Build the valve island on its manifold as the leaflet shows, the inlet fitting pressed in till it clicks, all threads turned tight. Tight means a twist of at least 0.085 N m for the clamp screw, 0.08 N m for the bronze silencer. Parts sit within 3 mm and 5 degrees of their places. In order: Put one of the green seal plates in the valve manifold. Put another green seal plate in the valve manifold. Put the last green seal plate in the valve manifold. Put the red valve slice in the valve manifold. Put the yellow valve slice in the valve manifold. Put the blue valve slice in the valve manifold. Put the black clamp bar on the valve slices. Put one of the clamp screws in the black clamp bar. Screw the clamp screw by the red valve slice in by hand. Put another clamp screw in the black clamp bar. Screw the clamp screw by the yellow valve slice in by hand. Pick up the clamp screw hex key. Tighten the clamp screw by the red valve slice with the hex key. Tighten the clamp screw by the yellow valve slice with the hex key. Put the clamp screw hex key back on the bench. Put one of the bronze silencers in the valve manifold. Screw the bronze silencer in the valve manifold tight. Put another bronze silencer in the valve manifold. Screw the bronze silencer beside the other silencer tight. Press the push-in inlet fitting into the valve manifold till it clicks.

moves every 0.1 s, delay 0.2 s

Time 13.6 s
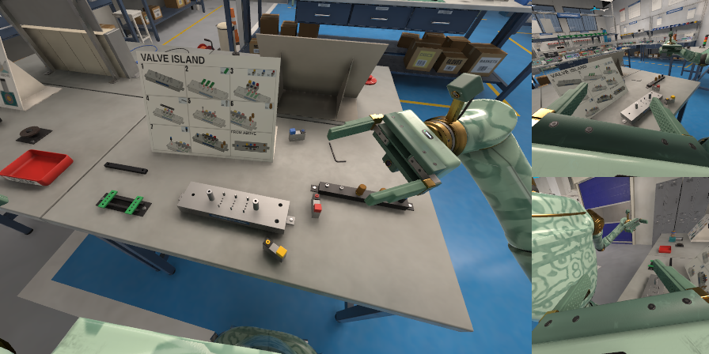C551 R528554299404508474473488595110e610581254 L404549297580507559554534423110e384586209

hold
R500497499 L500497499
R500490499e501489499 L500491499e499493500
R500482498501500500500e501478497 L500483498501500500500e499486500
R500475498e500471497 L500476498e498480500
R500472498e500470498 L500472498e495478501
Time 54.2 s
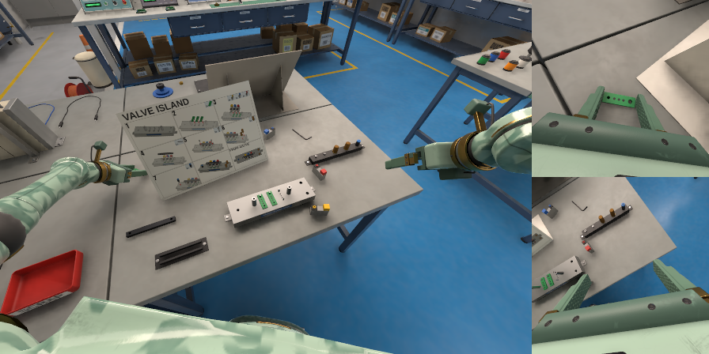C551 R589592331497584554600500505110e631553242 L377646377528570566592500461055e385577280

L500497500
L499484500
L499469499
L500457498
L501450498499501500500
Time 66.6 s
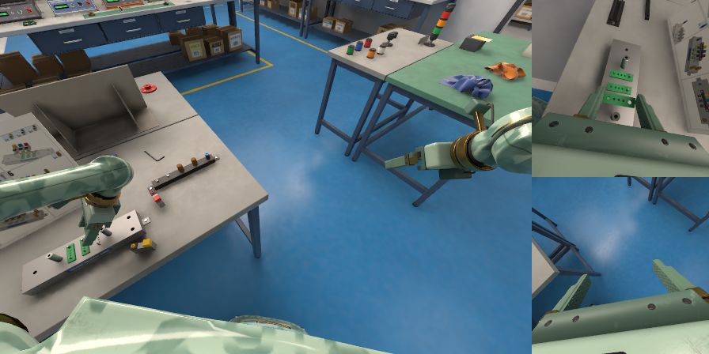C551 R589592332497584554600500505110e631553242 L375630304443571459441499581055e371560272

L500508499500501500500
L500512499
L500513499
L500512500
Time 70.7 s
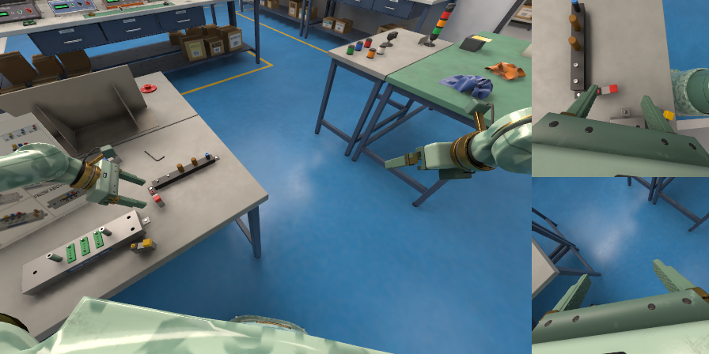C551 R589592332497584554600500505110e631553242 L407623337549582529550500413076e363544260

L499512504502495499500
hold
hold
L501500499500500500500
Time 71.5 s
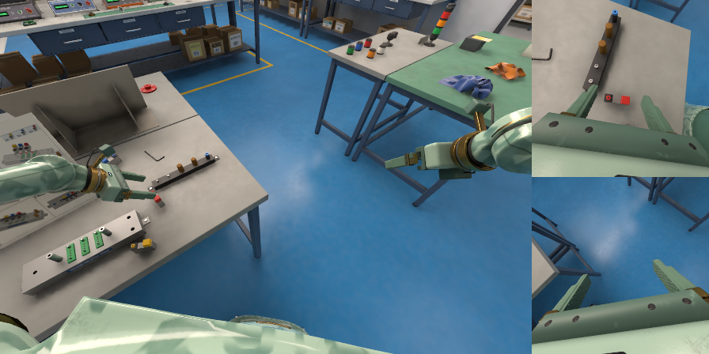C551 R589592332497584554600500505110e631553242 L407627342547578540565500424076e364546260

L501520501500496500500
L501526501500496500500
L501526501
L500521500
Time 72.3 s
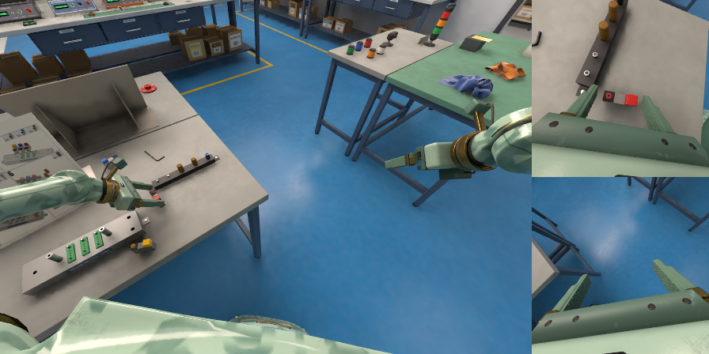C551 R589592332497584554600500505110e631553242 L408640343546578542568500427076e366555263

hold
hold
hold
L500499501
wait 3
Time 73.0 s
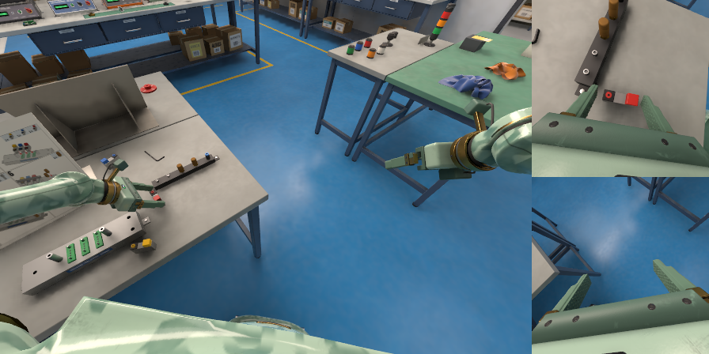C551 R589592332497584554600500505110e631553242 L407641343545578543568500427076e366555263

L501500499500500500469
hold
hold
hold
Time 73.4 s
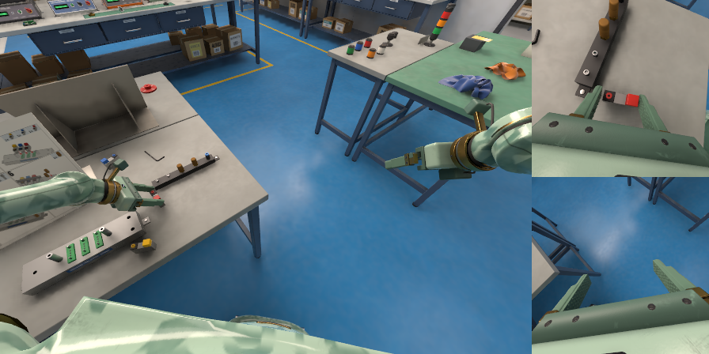C551 R589592332497584554600500505110e631553242 L408641343545578543568500427055e366555263

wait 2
L499491500
L499476500
L500462500
L501453499
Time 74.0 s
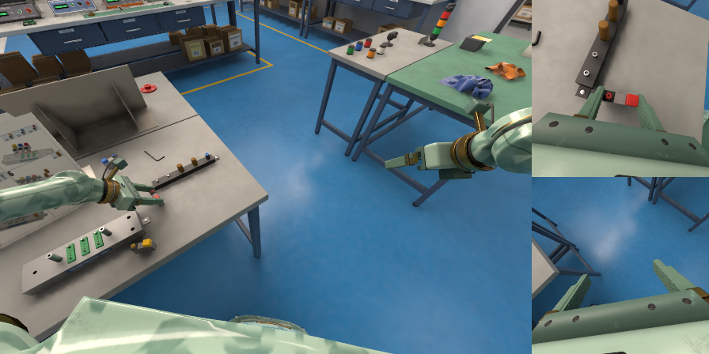C551 R589592331497584554600500505110e631553242 L407635343545578543569500427055e366553262

L501450497499503501500
L501449493498509502500
L501459485498519505500
L502474477497529509500
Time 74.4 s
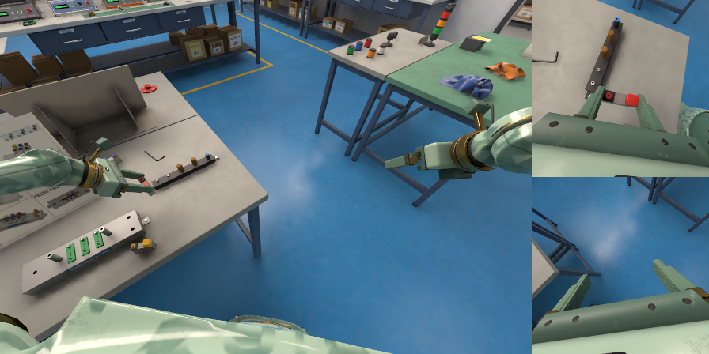C551 R589592332497584554600500505110e631553242 L408617341546580539565501424055e363541258

L502488472497536511500
L500497471498538512500
L499500471500539512500
L498500472501540511500
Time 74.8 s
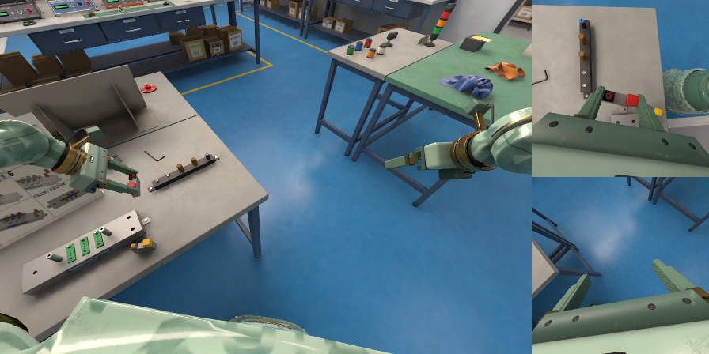C551 R589592332497584554600500505110e631553242 L408610331545588516523505403055e362538257

L496501474500540509500
L494501475500540507500
L492501476499540506500
L489500476498541505500
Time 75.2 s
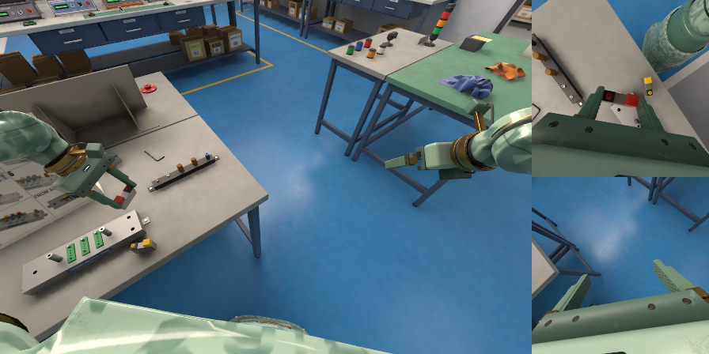C551 R589592332497584554600500505110e631553242 L406610320535593494467506406055e362539258

L488500478497541505500
L486500480497540504500
L485500483496540503500
L483500484495541503500
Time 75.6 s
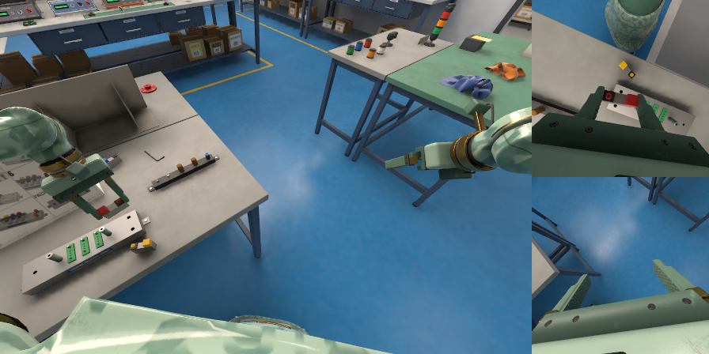C551 R589592332497584554600500505110e631553242 L401610311519595476421500439055e363541260

L482500487494541502500
L481499489493540501500
L480498492492539500500
L479498493491540500500
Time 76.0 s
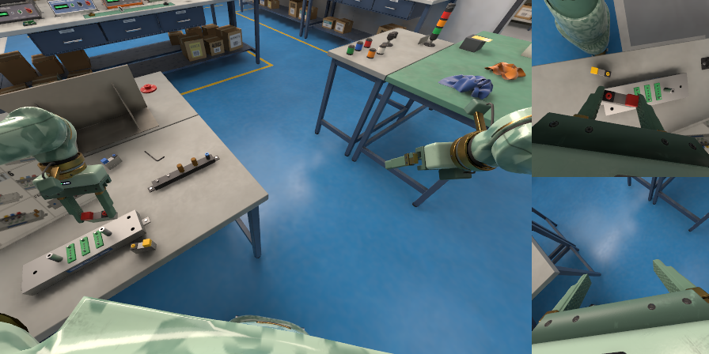C551 R589592332497584554600500505110e631553242 L392610305495593463400495499055e364544262

L478498495490539501500
L477498497488539503500
L477501499488539504500
L477508501488538505500
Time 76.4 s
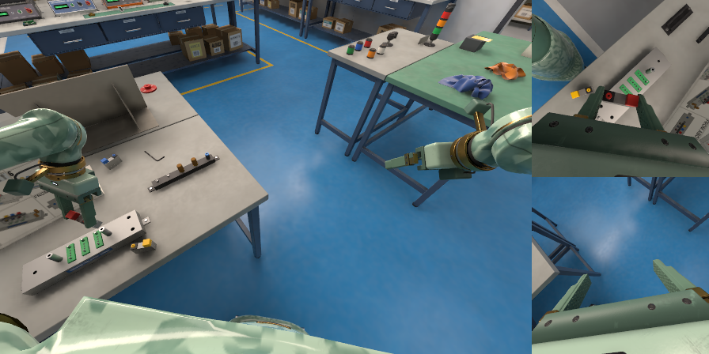C551 R589592332497584554600500505110e631553242 L384609304474587459412496547055e365547264

L481520501490531505500
L488534500494520504500
L495539499498510502500e505518503
L499534499
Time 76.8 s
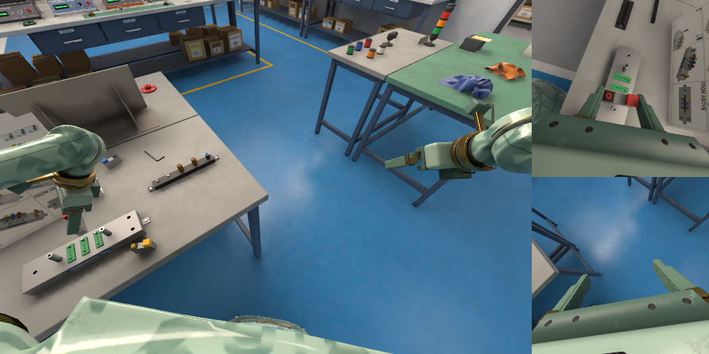C551 R589592332497584554600500505110e631553242 L376617305452579463439499579055e367553266

L500522500
L500510499
hold
L500500499
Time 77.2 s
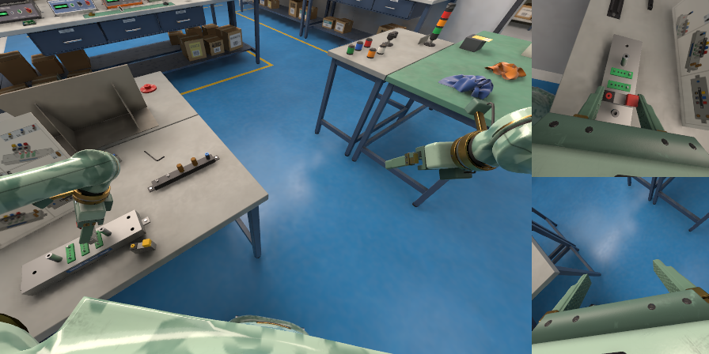C551 R589592331497584554600500505110e631553242 L376627304450579465442499581055e368557267

hold
L500502500
L500506499
L500510499499501501500
L500511499
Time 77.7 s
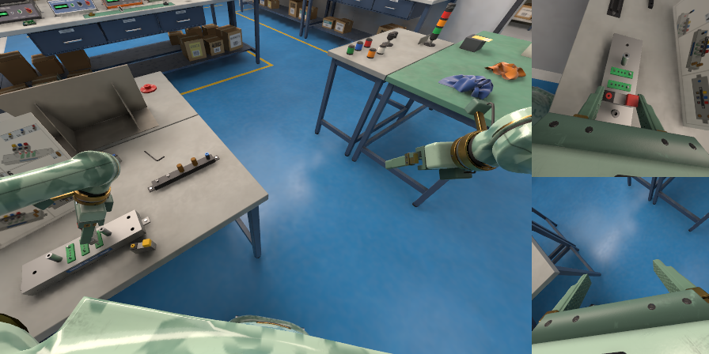C551 R589592331497584554600500505110e631553242 L376628304450579465441499581055e368558267

L500509500
hold
L500501500
hold
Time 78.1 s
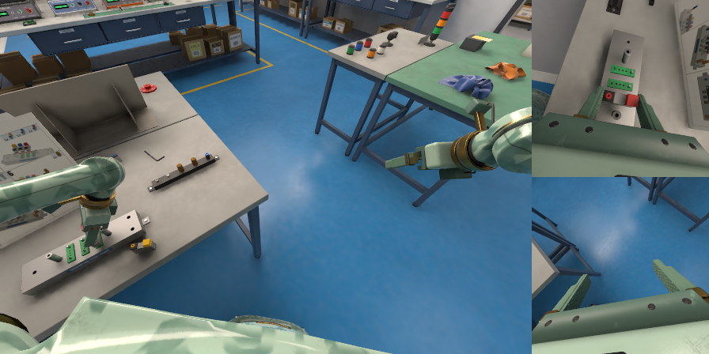C551 R589592331497584554600500505110e631553242 L376632304449578464442499582055e369560267

hold
L501499500500500500510
L501499500501500500509
hold
L499500499
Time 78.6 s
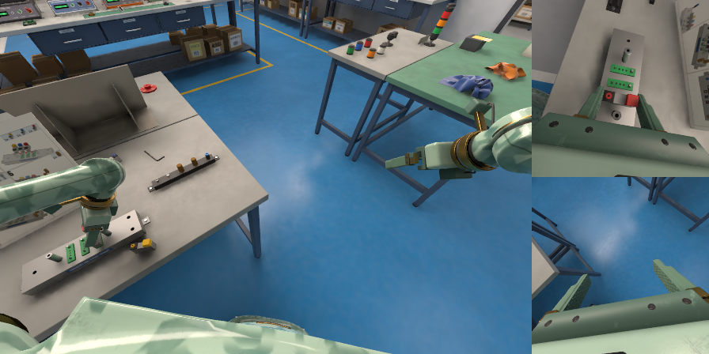C551 R589592331497584554600500505110e631553242 L376632304449578465442499582065e369560267

L499494499
L500484499
L500474500
L500467500
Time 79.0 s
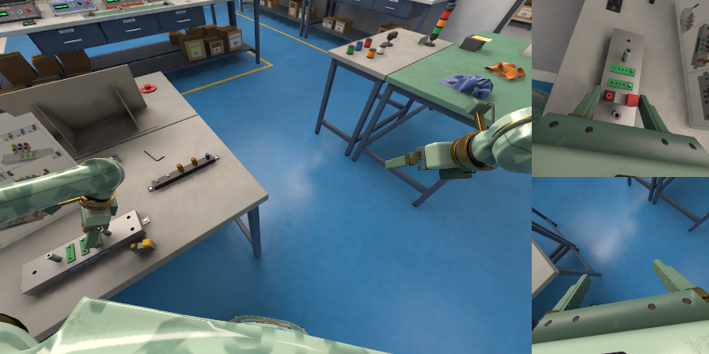C551 R589592331497584554600500505110e631553242 L376630304449579465442499582064e368558267

L500468500
L500475500
L500485499
L499493499499499500500
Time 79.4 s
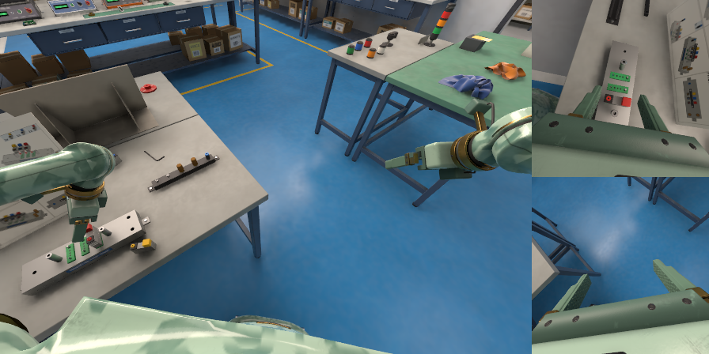C551 R589592331497584554600500505110e631553242 L376617304449579466442498582064e366551266

hold
hold
hold
L500500500
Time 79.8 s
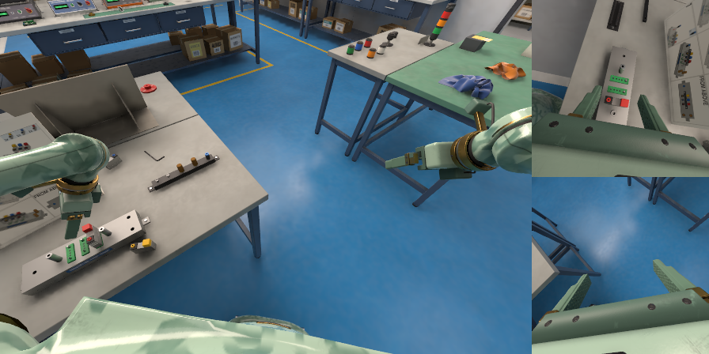C551 R589592331497584554600500505110e631553242 L376615304449579465442499581064e366551266

hold
B497503503
B493509508
B488516514
B483522520
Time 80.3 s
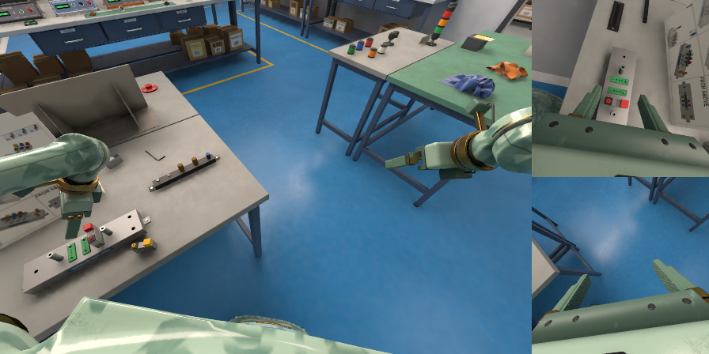C551 R589592331497584554600500506110e630553242 L375615304449578464442499581064e365551265

B478528525
B474532528
B472535531
B470537533
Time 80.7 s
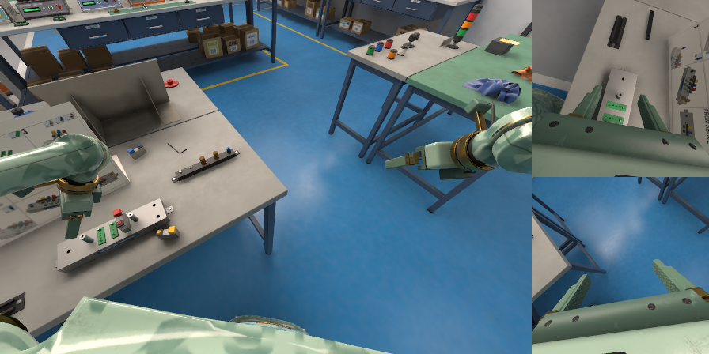C551 R589592331497584554600500506110e631553242 L376615304449578464442499581064e366551266

B469538534
B470537533
B472535531
B475530527
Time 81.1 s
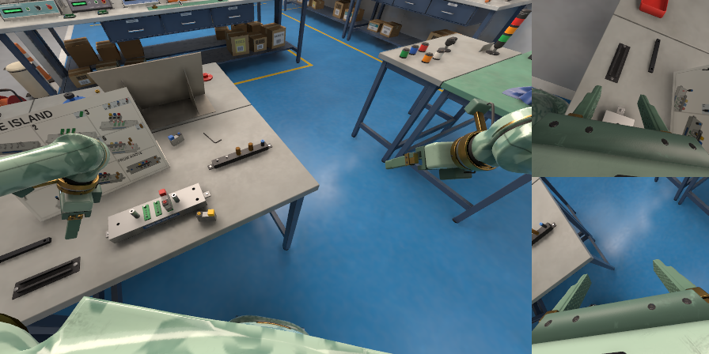C551 R589592331497584554600500505110e631553242 L376615304449579464442499581064e366551266

B478526524
B483521519
B489515513
B494508507
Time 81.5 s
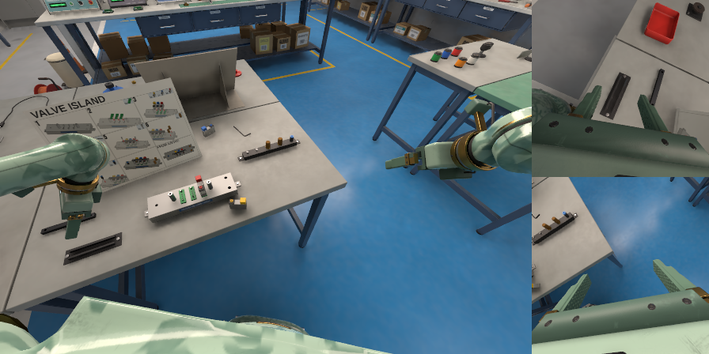C551 R589592332497584555600500505110e633553242 L376615304449579465442499581064e368551267

hold
hold
hold
hold
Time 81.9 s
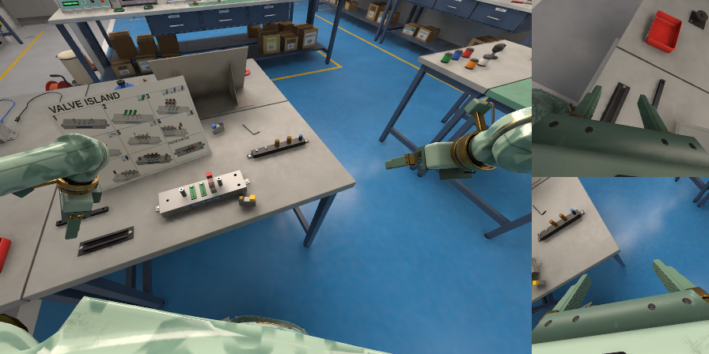C551 R589592331497584554600500505110e631553242 L376615304449579464442499581064e366551266

hold
hold
L503500500500498500474
L515501503500489500500
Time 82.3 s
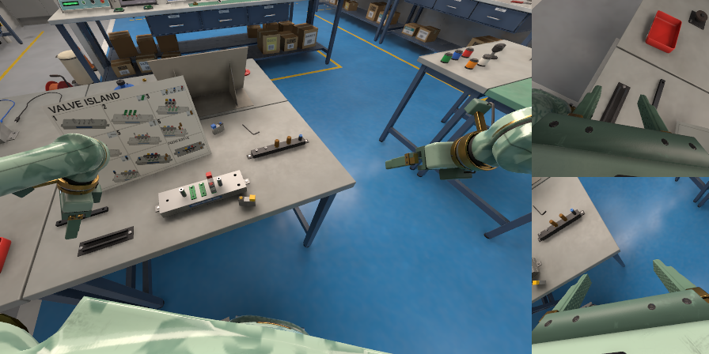C551 R589592331497584554600500505110e631553242 L376615304449579464442499581064e366551266

L531502507500479500500
L546502511500470500500e518506535
L555502514500464500500e521497541
L558501516500461500500e521493538
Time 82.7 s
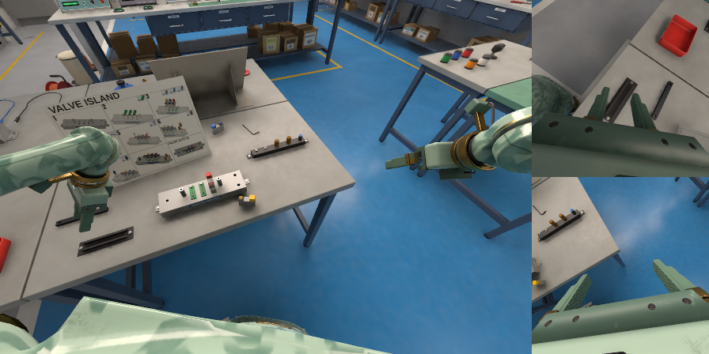C551 R589592331497584554600500505110e631553242 L390617307464579450418500558038e371554274

L559503516500460500500e520498530
L559503516501461500500
L560503517501460499500
L561503518501460499500
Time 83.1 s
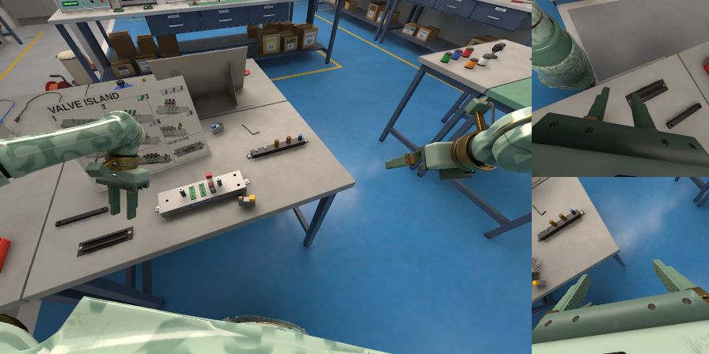C551 R589592331497584554600500505110e631553242 L415618314496578438400499505038e380553288

L560504519501460499500e511513507
L560504520501460499500
L559504520501460499500
L559504521501460499500
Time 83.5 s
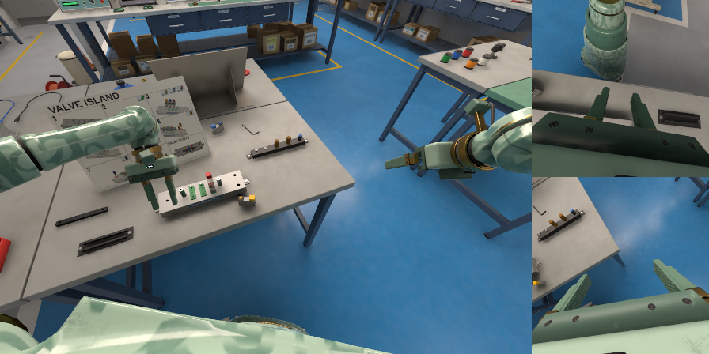C551 R589592332497584554600500505110e631553242 L440619322530579446413499450038e385558292

L559504522501460499500
L557504523502460500500
L556504524502460500500
L554506523502461499500
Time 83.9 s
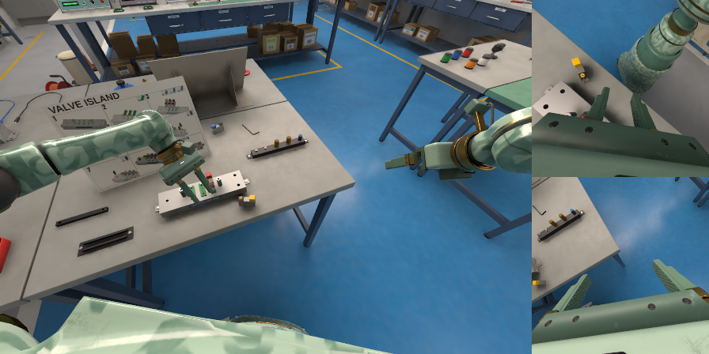C551 R589592331497584554600500505110e631553242 L461620330552579467448498415038e388561294

L548509521502465499500
L533514514502476499500e510508505
L515517507502488499500e506507502
L504513502
